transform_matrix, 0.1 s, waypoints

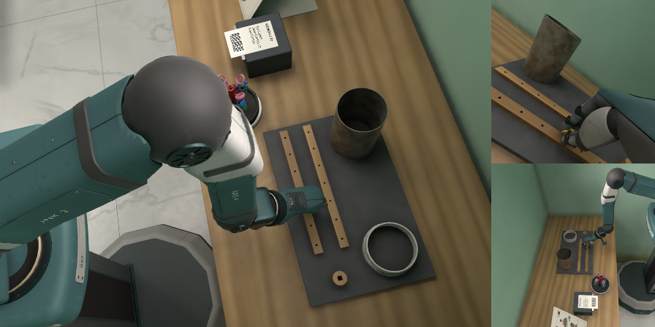R 525 46 45, 12 11 -99, 99 -8 11, 0, tips 15 40 125, 25 53 126, 6 54 126. Base. Camera 418 -187 945, 1 36 -93, 97 -22 -8
matrix: 0.067 0.990 0.120 0.525 0.991 -0.080 0.108 0.046 0.117 0.112 -0.987 0.045; gripper: 0.000; thumb: 0.015 0.040 0.125; index: 0.025 0.053 0.126; middle: 0.006 0.054 0.126
base: 0.000 0.000 0.000

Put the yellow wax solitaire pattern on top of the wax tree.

matrix: 0.065 0.991 0.113 0.525 0.991 -0.077 0.109 0.046 0.117 0.105 -0.988 0.047; thumb: 0.016 0.046 0.122; index: 0.023 0.050 0.124; middle: 0.006 0.052 0.124
base: 0.000 0.000 0.001
